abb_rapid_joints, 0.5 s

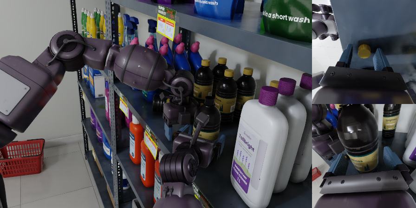R joints 56 14 -25 104 -160 55 24, 655 68 81, 79 62 -6, 62 -79 0, 94. L joints 123 50 -124 79 -46 73 117, 649 198 21, -1 0 -100, 99 -11 -1, 56. Torso joints 336. Camera 257 -483 492, 37 82 -43, 92 -40 3
T_ROB_R: MoveAbsJ [56.3,13.8,-25.2,103.7,-159.9,55.4,24.1], vmax, fine, tool0;
T_ROB_R: g_MoveTo 94.0;
T_ROB_L: MoveAbsJ [123.1,50.4,-123.6,79.1,-45.9,73.3,116.7], vmax, fine, tool0;
T_ROB_L: g_MoveTo 56.0;
Set_torso [336.3];

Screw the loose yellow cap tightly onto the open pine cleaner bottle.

T_ROB_R: MoveAbsJ [58.2,12.2,-25.7,98.2,-160.2,52.3,23.4], vmax, fine, tool0;
T_ROB_L: MoveAbsJ [122.8,50.4,-123.7,79.6,-46.1,72.6,117.0], vmax, fine, tool0;
